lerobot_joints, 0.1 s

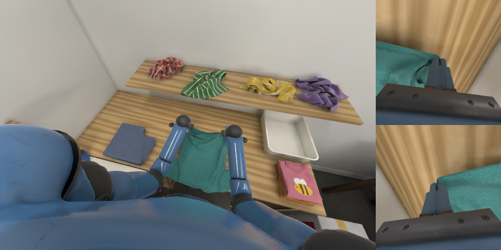R joints -13 10 97 -6 -82 -76, 581 -125 867, 44 0 -90, -90 3 -44, 4. L joints -11 10 98 -4 -82 -78, 581 137 867, 44 0 -90, 90 4 44, 2. Torso joints 696. Base. Camera 100 17 1611, 56 14 -82, 24 -97 0
{"right_j1.pos": -12.7, "right_j2.pos": 9.9, "right_j3.pos": 97.4, "right_j4.pos": -5.5, "right_j5.pos": -81.9, "right_j6.pos": -76.0, "right_grip.pos": 4, "left_j1.pos": -10.8, "left_j2.pos": 9.6, "left_j3.pos": 97.9, "left_j4.pos": -4.5, "left_j5.pos": -82.0, "left_j6.pos": -77.6, "left_grip.pos": 2, "t1.pos": 695.5, "forward.pos": 0.0, "left.pos": 0.0, "turn_left.pos": 0.0}

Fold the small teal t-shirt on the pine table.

{"right_j1.pos": -11.9, "right_j2.pos": 14.2, "right_j3.pos": 91.1, "right_j4.pos": -4.4, "right_j5.pos": -83.3, "right_j6.pos": -76.7, "right_grip.pos": 5, "left_j1.pos": -10.2, "left_j2.pos": 13.6, "left_j3.pos": 91.8, "left_j4.pos": -3.9, "left_j5.pos": -83.0, "left_j6.pos": -78.1, "left_grip.pos": 4, "t1.pos": 695.5, "forward.pos": 0.1, "left.pos": 0.0, "turn_left.pos": 0.0}
